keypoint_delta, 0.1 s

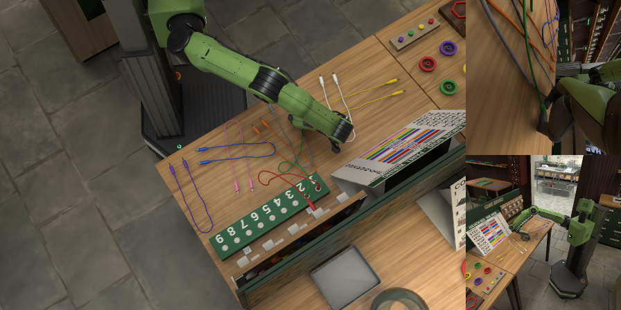R 143 1690 803, 3 71 71, -100 0 5, 0, tips 18 36 106, 18 59 108, 7 44 70, -10 40 62. Base. Camera 2512, -5 93 36, 100 6 0

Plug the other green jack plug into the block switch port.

R501489499503499502494498502t503518489i504481488m500500497r500500497 B500500500
